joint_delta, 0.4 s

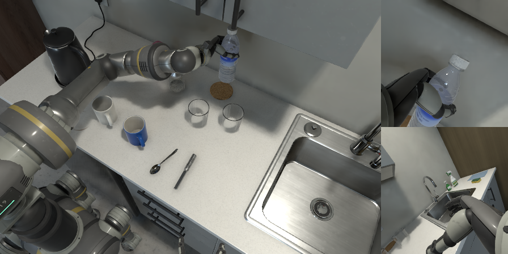R joints 118 13 -122 86 -107 -14 -70, 607 190 214, -34 88 -32, 93 37 3, 81, tips 13 -10 103, 17 89 104, 4 90 105, -10 90 102, -24 88 86. L joints -39 65 73 106 15 -73 136, 396 753 298, 79 52 -34, 54 -84 -3, 37, tips 13 -13 104, 18 -62 105, 3 -64 105, -10 -68 102, -22 -71 92. Torso joints 240. Camera 661 61 951, -29 46 -84, 84 53 0

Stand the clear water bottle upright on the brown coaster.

R499499498498499497502500t500499500i500500500r500500500l500499500 L486458404427421601597485t501471493i500515497m500509497r501506499l500501500
